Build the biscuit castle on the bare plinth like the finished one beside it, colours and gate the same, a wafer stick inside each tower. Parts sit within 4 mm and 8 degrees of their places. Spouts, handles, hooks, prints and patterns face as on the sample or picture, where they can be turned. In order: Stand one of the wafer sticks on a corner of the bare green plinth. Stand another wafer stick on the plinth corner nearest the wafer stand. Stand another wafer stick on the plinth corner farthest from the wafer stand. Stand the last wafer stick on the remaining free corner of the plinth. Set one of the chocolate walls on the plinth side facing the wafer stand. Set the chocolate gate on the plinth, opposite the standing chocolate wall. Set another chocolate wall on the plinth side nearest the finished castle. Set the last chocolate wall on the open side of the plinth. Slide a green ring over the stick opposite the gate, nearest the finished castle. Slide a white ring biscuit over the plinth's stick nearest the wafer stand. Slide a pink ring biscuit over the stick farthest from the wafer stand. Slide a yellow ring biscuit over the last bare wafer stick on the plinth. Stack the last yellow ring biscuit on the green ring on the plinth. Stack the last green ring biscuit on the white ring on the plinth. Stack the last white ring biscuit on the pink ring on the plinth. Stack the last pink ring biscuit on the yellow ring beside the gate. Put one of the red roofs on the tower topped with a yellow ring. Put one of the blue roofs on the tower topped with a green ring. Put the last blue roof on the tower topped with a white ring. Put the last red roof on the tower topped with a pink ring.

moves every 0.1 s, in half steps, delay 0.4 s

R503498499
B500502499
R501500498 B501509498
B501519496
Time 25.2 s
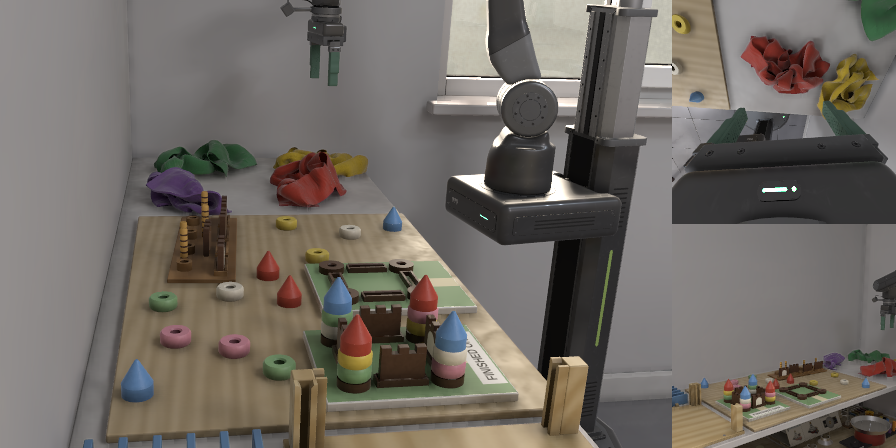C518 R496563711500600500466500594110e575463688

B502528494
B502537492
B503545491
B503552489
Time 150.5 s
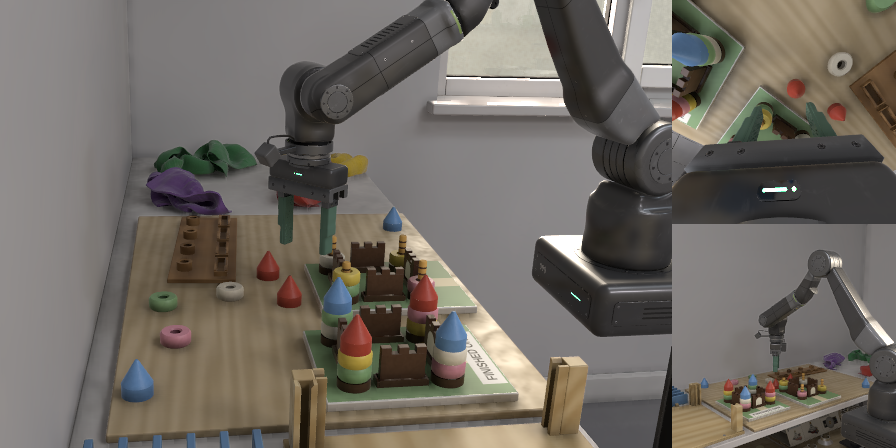C518 R490601538500600500418500557062e564484550

R397524490
R403524491
R412526491
R429528492
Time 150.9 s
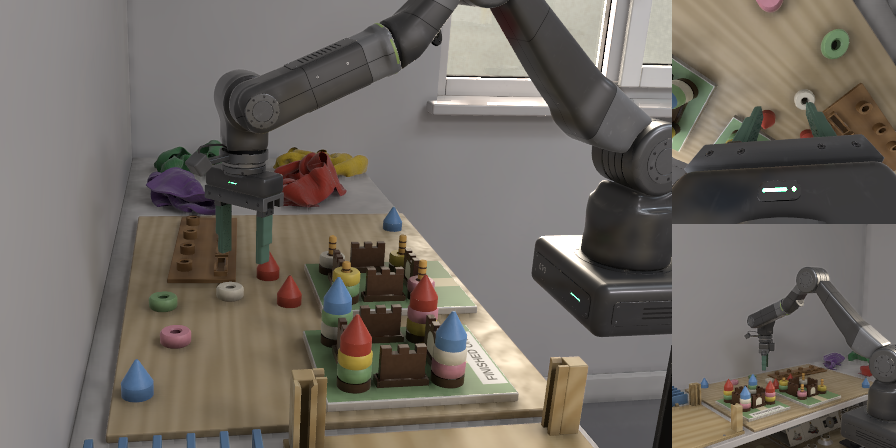C518 R467605536501600500418501557062e549499548

R447530496
R468526498
R485522500
R496512500
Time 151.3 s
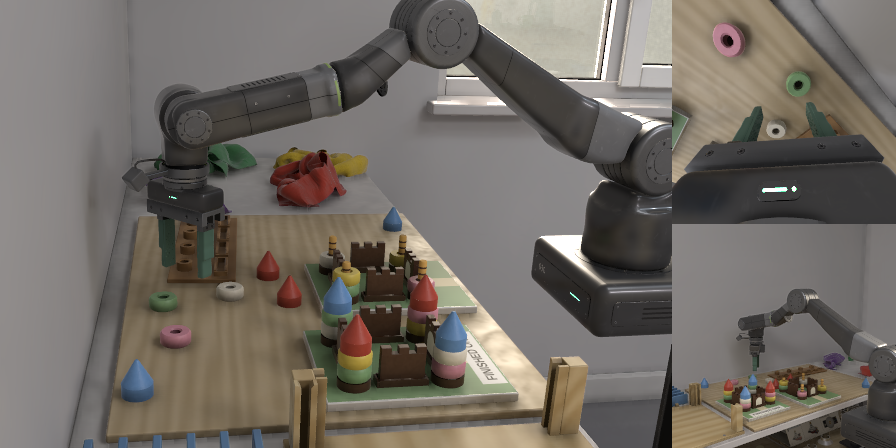C518 R447611534501600500418501557062e536519546

hold
hold
hold
R502514501
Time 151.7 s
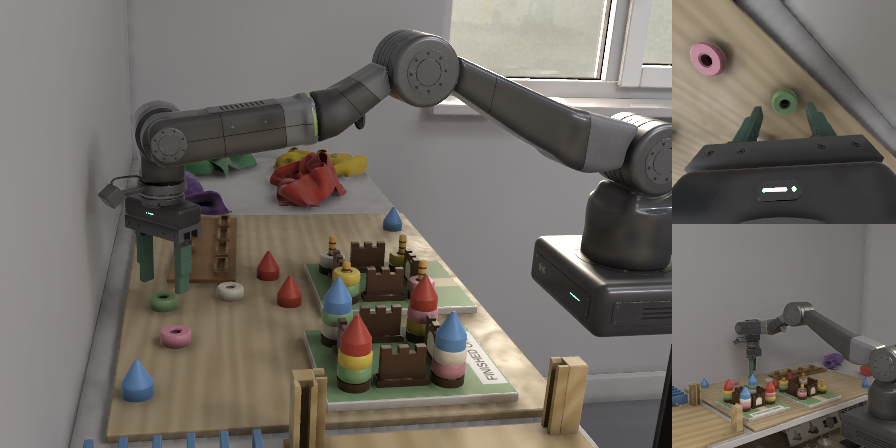C518 R441617533500600500418500557062e530533545

R502530501
R502534501
R500524500
R502512501
hold
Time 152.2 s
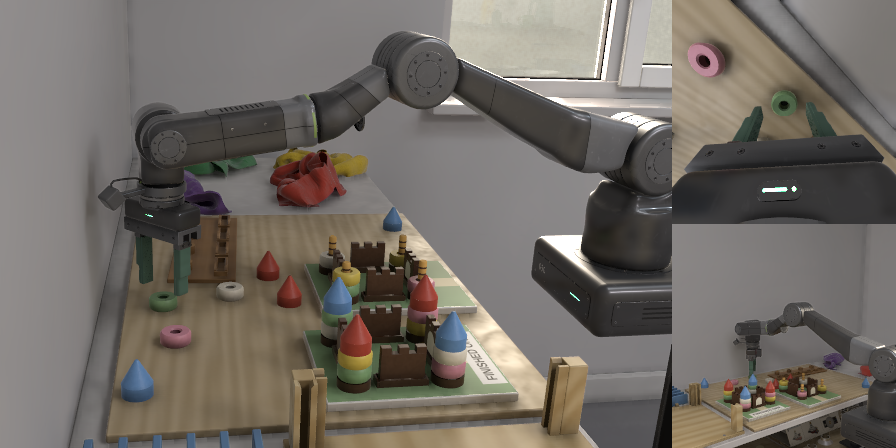C518 R441618533500600500418500557062e530534545

hold
R502498501500500500477
hold
hold
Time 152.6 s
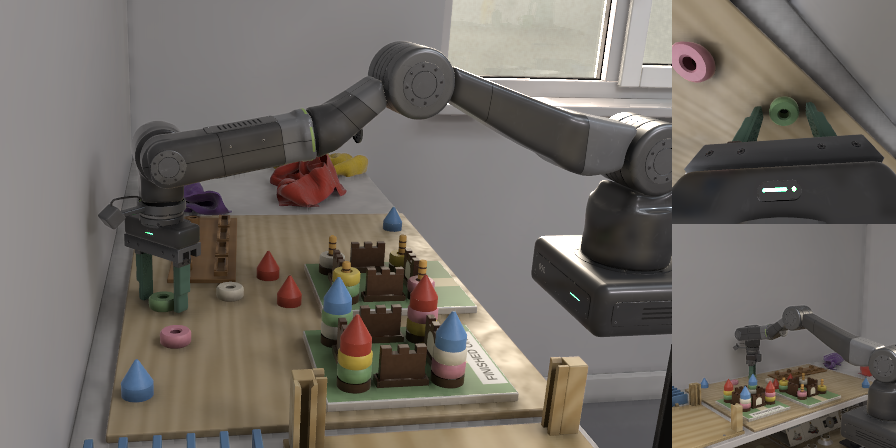C518 R441624533500600500418500557062e529537545

hold
hold
hold
hold
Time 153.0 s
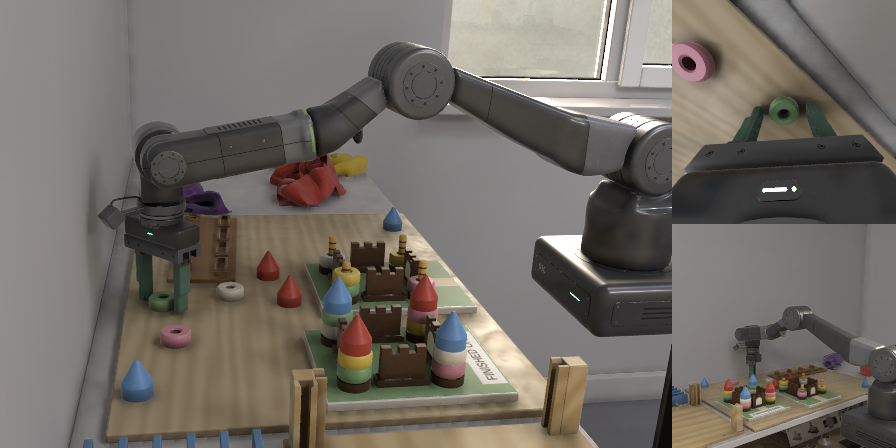C518 R441624533500600500418500557062e529537545

hold
R508482506
R519464511
R544452524
R568452538
R585454550
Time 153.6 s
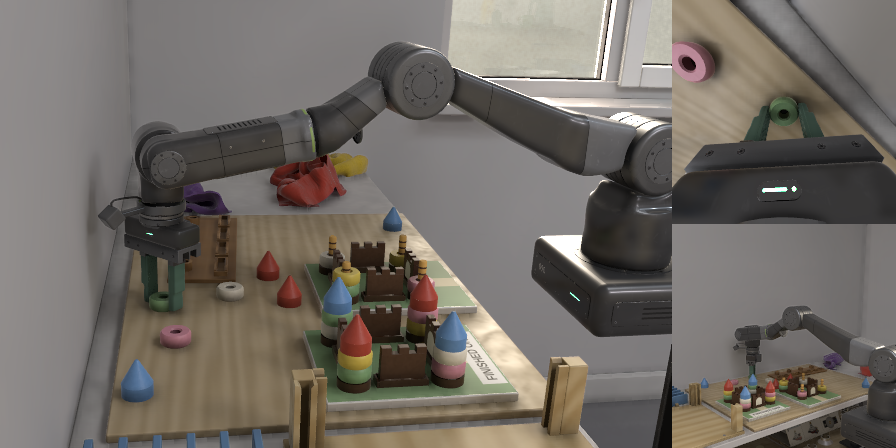C518 R441624533500600500418500557041e529537545

R590460552
R592466553
R594470554
R594470554
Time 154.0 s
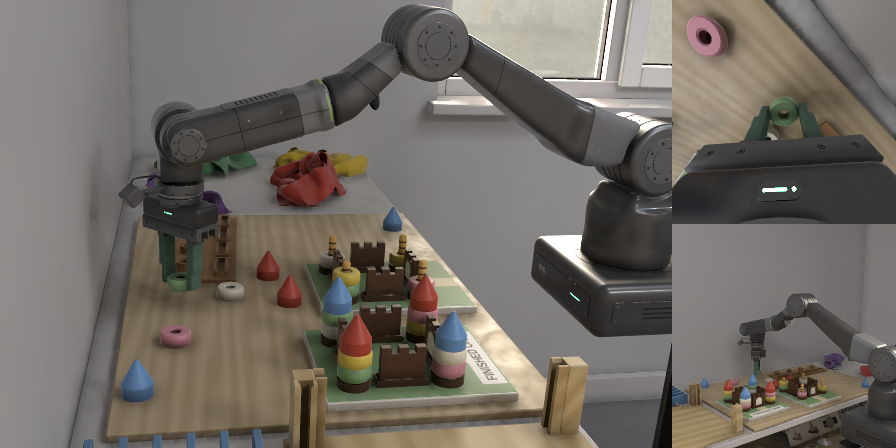C518 R449616538500600500418500557041e535521548

R595468552
R594470554
R594472554
R589478550
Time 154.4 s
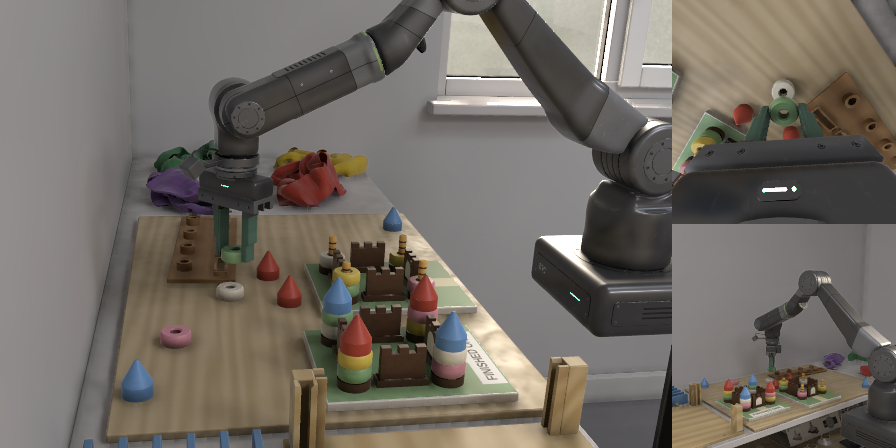C518 R468608549499600499418500557041e547499554

R580484545
R565494536
R549502527
R530512516
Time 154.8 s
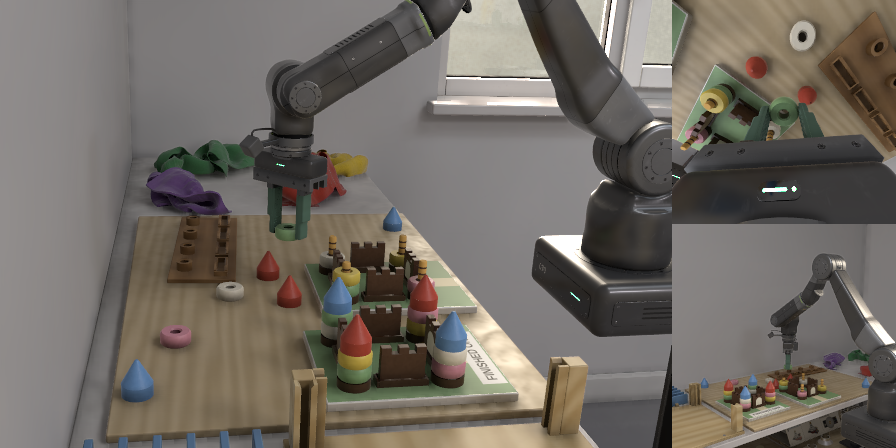C518 R488602561499600499418500557041e560484561

R516518509
hold
R502504501
hold
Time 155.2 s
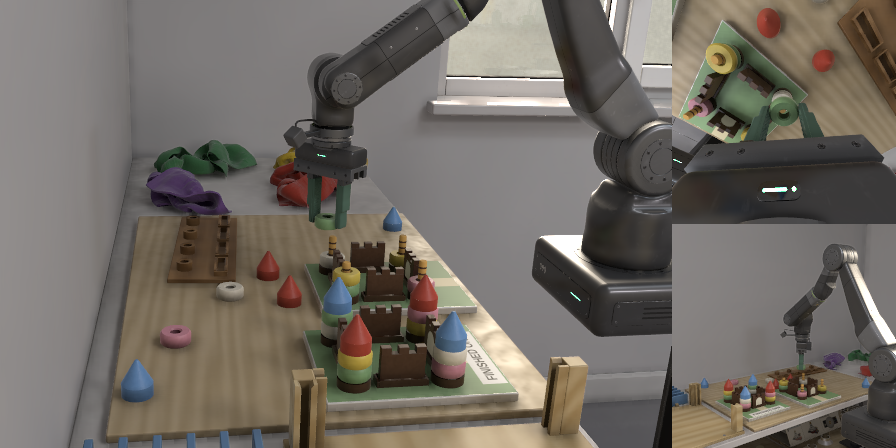C518 R502601568500600499418500557041e569477565

hold
R502508501
R500518500
R500530500
R502538501
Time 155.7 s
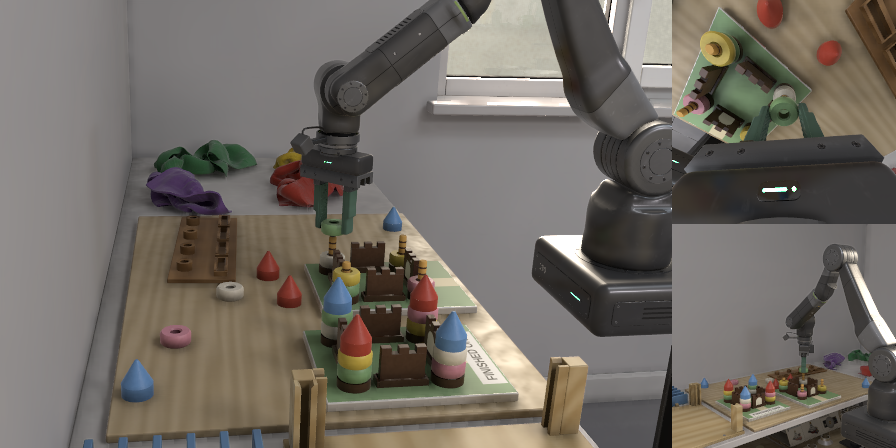C518 R504604570500600500418500557041e568478565

R502536501
R502526501502500501511
R502512501
R503502499
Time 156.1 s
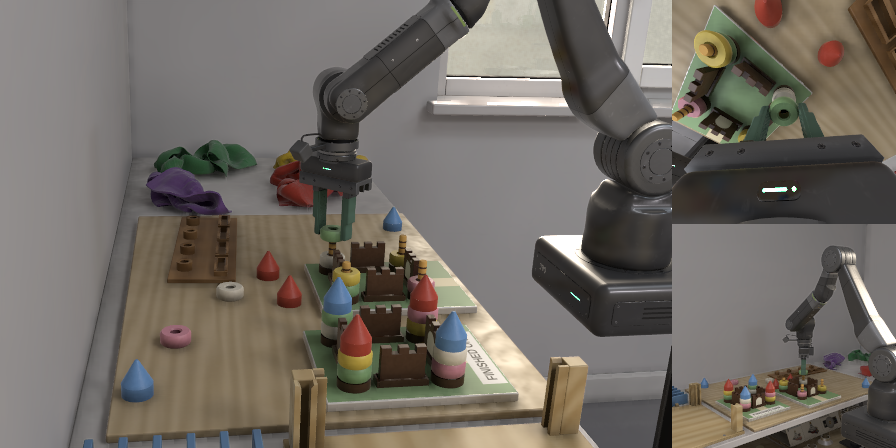C518 R503607570500600500418500557041e565480565

hold
hold
hold
R502480501
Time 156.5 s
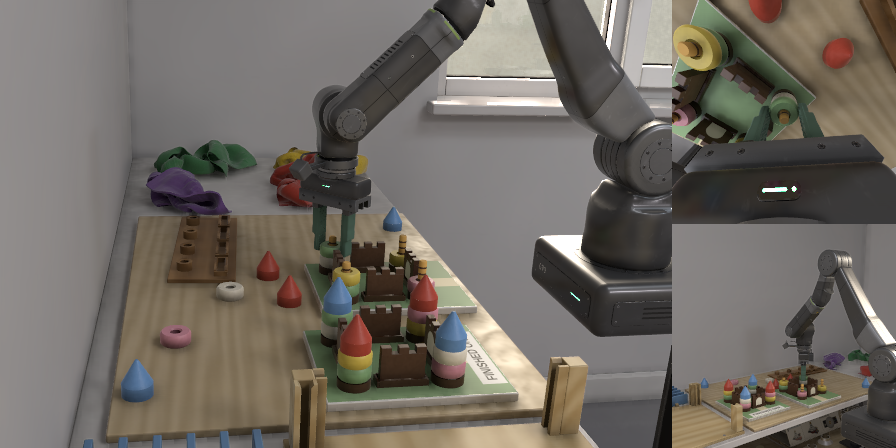C518 R504613570500600500418500557042e562482564

R496460498500500500510
R478442486
R456442471
R430464457
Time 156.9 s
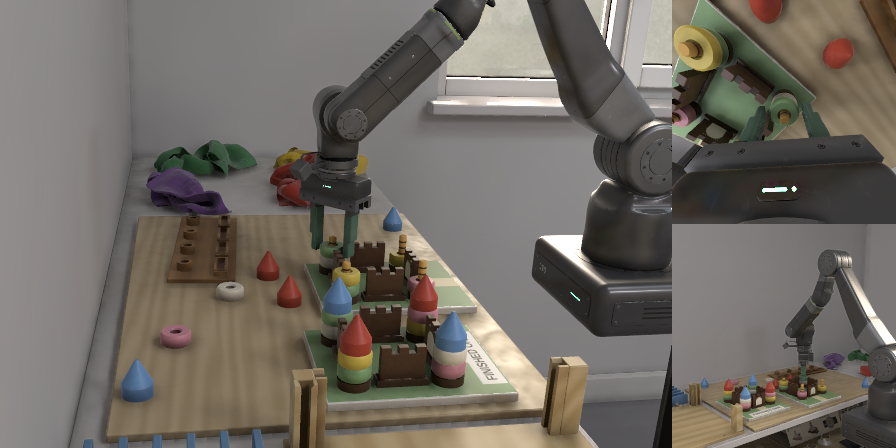C518 R504613570500600500418500557052e562482564

R416496448
R409518443
R411528444
R418534447
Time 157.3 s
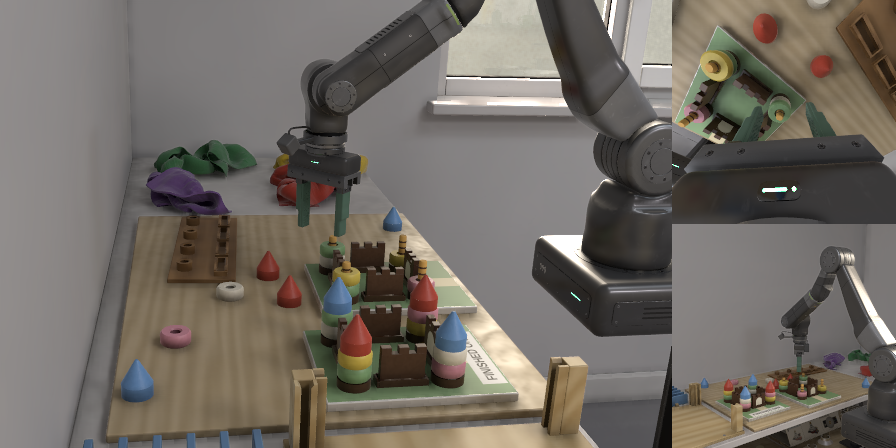C518 R497602566500600500418500557062e565480563

R427536453
R440536462
R454534470
R473532483
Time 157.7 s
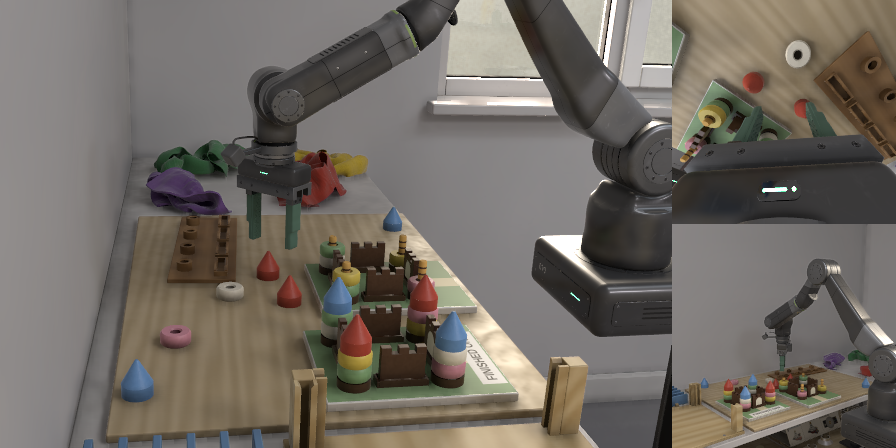C518 R478606554501600501418500557062e554491557

R488526492
R498514499
hold
hold
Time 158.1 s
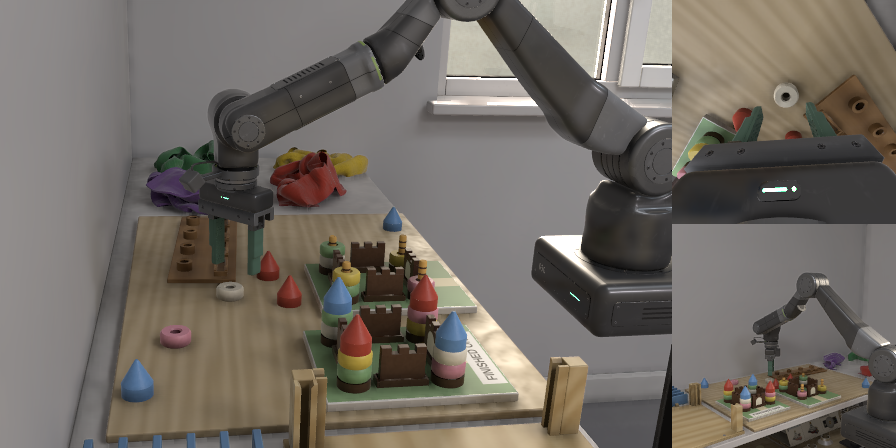C518 R465614546500600501418500557062e544504552

hold
hold
R502514501
R501530503
R501534503
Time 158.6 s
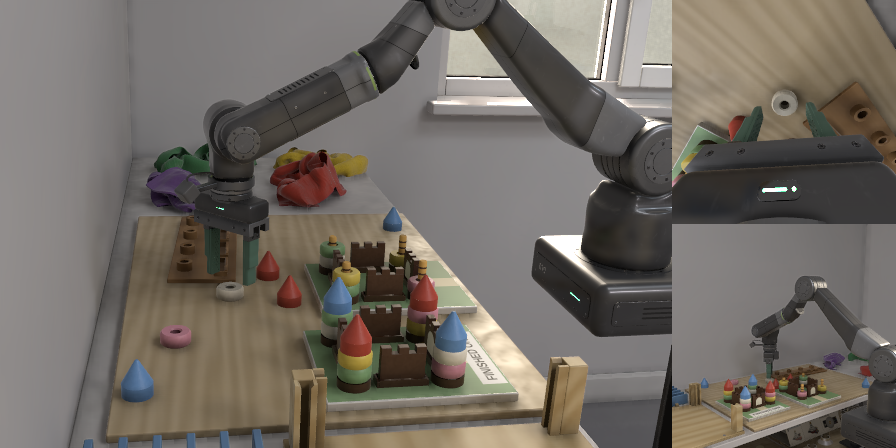C518 R465617545500600501418500557062e542507551

R502526501
hold
R502502501
hold
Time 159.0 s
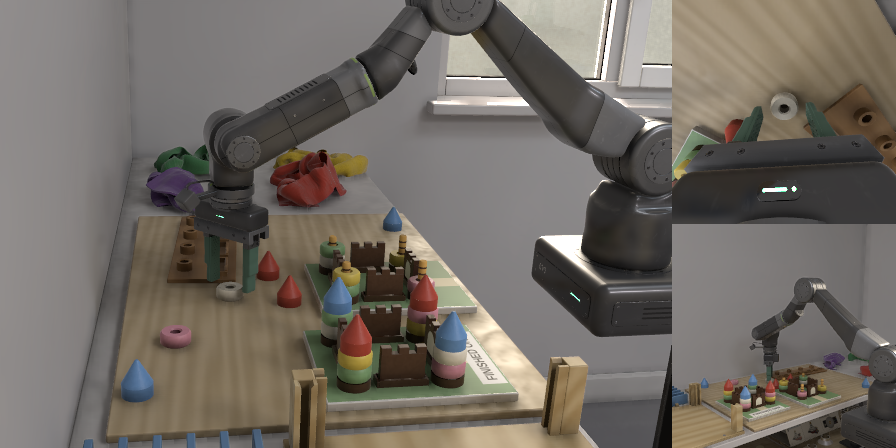C518 R464621546500600500418500557062e541508551

R502500501500500500477
hold
R502498501
hold
hold
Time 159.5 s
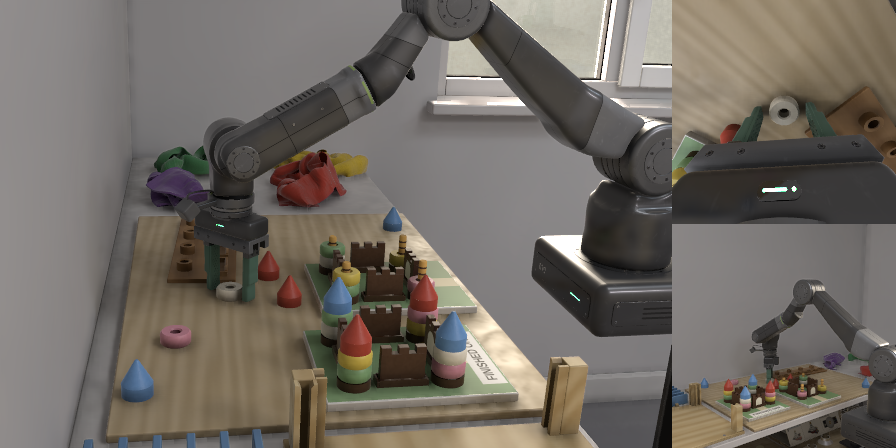C518 R465624546500600500418500557062e540510551

hold
hold
hold
R504480500
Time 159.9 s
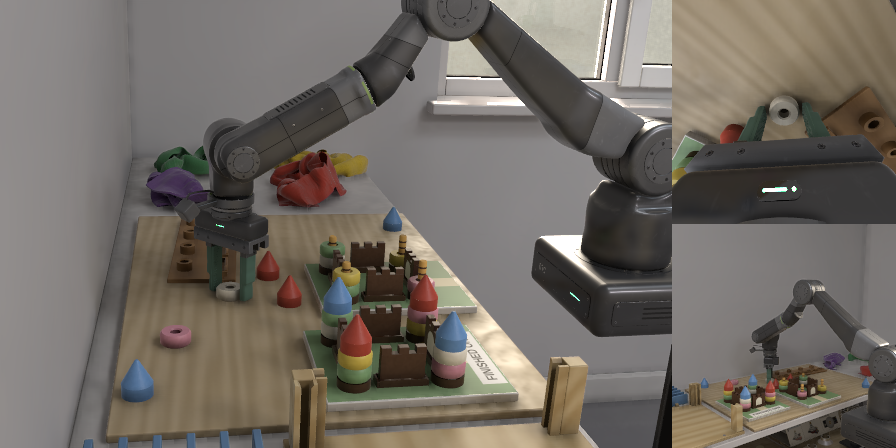C518 R465624546500600501418500557041e540510550

R509460500
R529440500
R552434502
R574436501
R590446500
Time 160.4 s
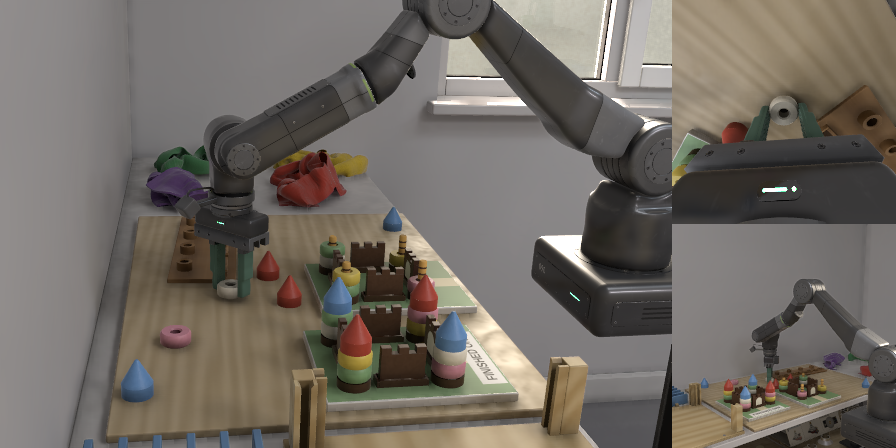C518 R465621546500600500418500557040e540510551

R599460499
R603468501
R606474500
R606474500
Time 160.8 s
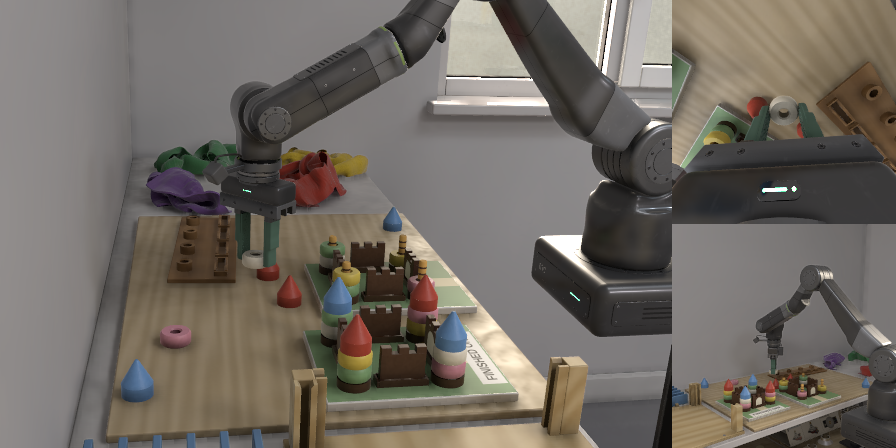C518 R474610546500600500418500557040e550497552

R606476500
R606476500
R605480502
R603484501498500499500
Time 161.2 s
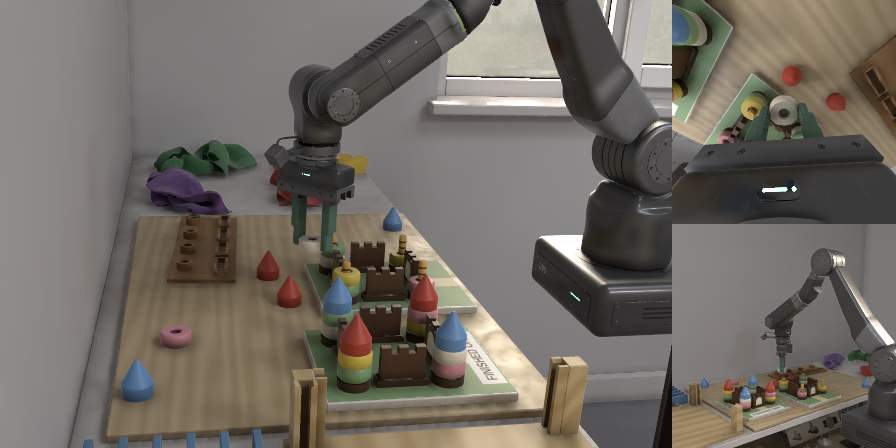C518 R499602546500600500418499557040e565482553

R594492501
R581500500
R564514500
R548524502
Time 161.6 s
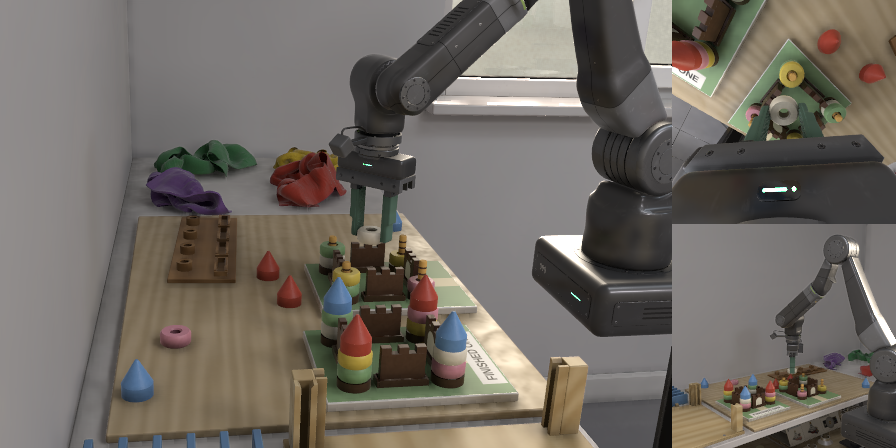C518 R521598546500600500418499557040e581472555

R528528502
R511524501
R503514499
R502504501
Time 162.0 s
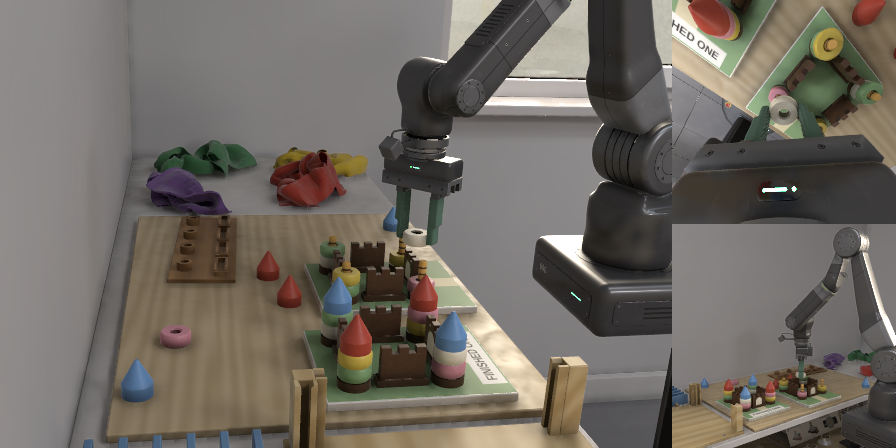C518 R536599546500600500418500557040e592467557

R502500501
hold
hold
R499508502
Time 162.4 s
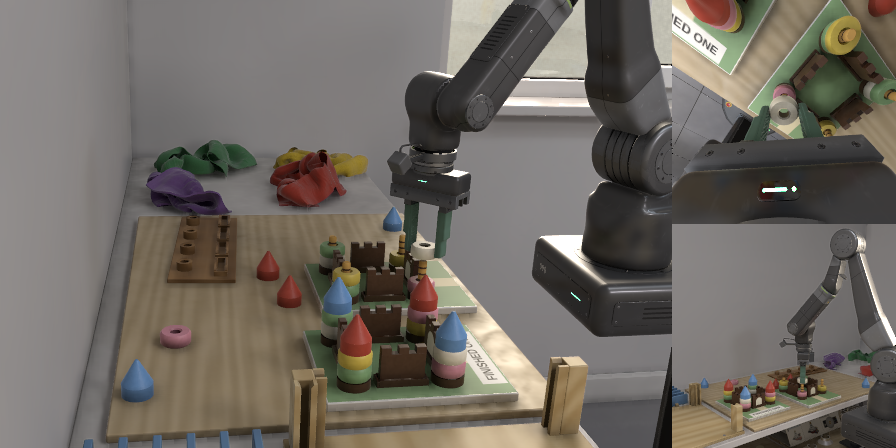C518 R539603545500600500418500557040e590468555

R499520502
R499532502
R501538503
R502534501
R502526501500500500511
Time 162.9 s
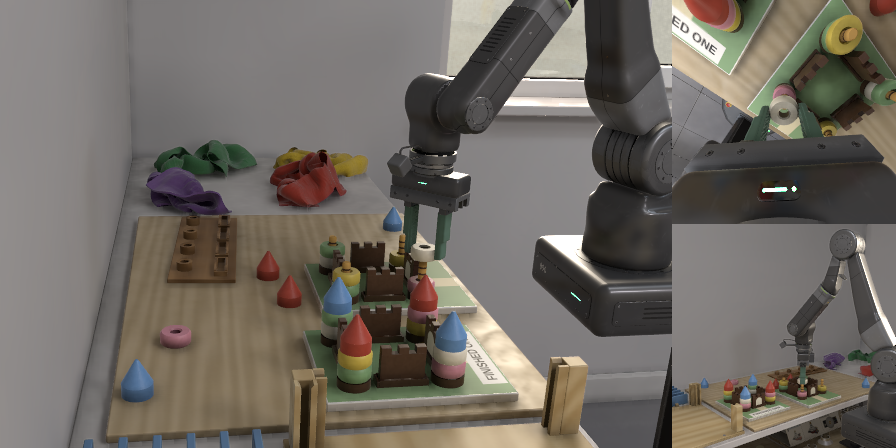C518 R539605546500600500418500557040e589468555

R502514501
hold
hold
hold
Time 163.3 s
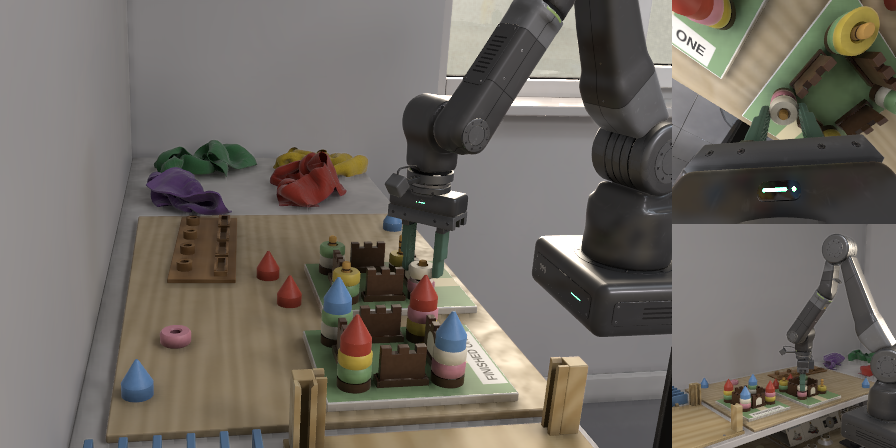C518 R538612546500600500418500557040e583472552

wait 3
R502478501
R496458498500500500510
R475440488
R447436476
